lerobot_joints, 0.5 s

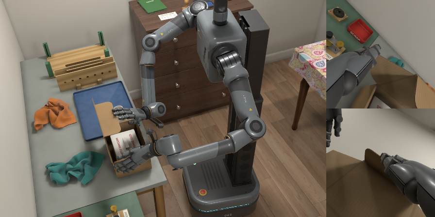R joints 72 8 -117 68 -45 -79 136, 564 209 187, 87 38 -33, 23 29 93, 27, tips 58 103 74, 33 142 96, 6 151 103, -22 144 97. L joints -14 58 17 93 -79 51 -126, 536 403 264, 41 -86 -30, -69 -51 52, 28, tips 58 -103 74, 33 -143 96, 6 -153 102, -22 -144 97. Torso joints 765. Base. Camera 496 1480 1456, -8 -73 -68, -99 16 -6
{"right_j1.pos": 72.4, "right_j2.pos": 8.0, "right_j3.pos": -117.0, "right_j4.pos": 68.2, "right_j5.pos": -45.4, "right_j6.pos": -78.7, "right_j7.pos": 135.5, "right_grip.pos": 28, "right_thumb_x.pos": 57.7, "right_thumb_y.pos": 103.1, "right_thumb_z.pos": 73.9, "right_index_x.pos": 33.3, "right_index_y.pos": 142.0, "right_index_z.pos": 96.4, "right_middle_x.pos": 5.6, "right_middle_y.pos": 150.8, "right_middle_z.pos": 103.3, "right_ring_x.pos": -21.9, "right_ring_y.pos": 144.2, "right_ring_z.pos": 97.1, "left_j1.pos": -14.5, "left_j2.pos": 58.3, "left_j3.pos": 17.1, "left_j4.pos": 92.7, "left_j5.pos": -78.6, "left_j6.pos": 50.9, "left_j7.pos": -126.2, "left_grip.pos": 29, "left_thumb_x.pos": 57.6, "left_thumb_y.pos": -103.3, "left_thumb_z.pos": 73.6, "left_index_x.pos": 33.3, "left_index_y.pos": -142.6, "left_index_z.pos": 95.9, "left_middle_x.pos": 5.6, "left_middle_y.pos": -153.0, "left_middle_z.pos": 101.6, "left_ring_x.pos": -21.9, "left_ring_y.pos": -144.1, "left_ring_z.pos": 97.0, "t1.pos": 764.8, "forward.pos": 0.0, "left.pos": 0.0, "turn_left.pos": 0.0}

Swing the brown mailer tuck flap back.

{"right_j1.pos": 68.3, "right_j2.pos": 3.9, "right_j3.pos": -118.2, "right_j4.pos": 57.8, "right_j5.pos": -47.3, "right_j6.pos": -75.6, "right_j7.pos": 139.9, "right_grip.pos": 29, "right_thumb_x.pos": 58.3, "right_thumb_y.pos": 103.2, "right_thumb_z.pos": 74.0, "right_index_x.pos": 33.3, "right_index_y.pos": 142.3, "right_index_z.pos": 96.0, "right_middle_x.pos": 5.6, "right_middle_y.pos": 152.1, "right_middle_z.pos": 102.2, "right_ring_x.pos": -21.5, "right_ring_y.pos": 138.6, "right_ring_z.pos": 102.3, "left_j1.pos": -14.4, "left_j2.pos": 58.3, "left_j3.pos": 17.0, "left_j4.pos": 92.6, "left_j5.pos": -78.6, "left_j6.pos": 50.9, "left_j7.pos": -126.3, "left_grip.pos": 29, "left_thumb_x.pos": 57.4, "left_thumb_y.pos": -103.4, "left_thumb_z.pos": 73.6, "left_index_x.pos": 33.3, "left_index_y.pos": -143.0, "left_index_z.pos": 95.6, "left_middle_x.pos": 5.6, "left_middle_y.pos": -152.9, "left_middle_z.pos": 101.7, "left_ring_x.pos": -22.3, "left_ring_y.pos": -143.8, "left_ring_z.pos": 97.2, "t1.pos": 764.8, "forward.pos": -0.1, "left.pos": 0.0, "turn_left.pos": 0.0}
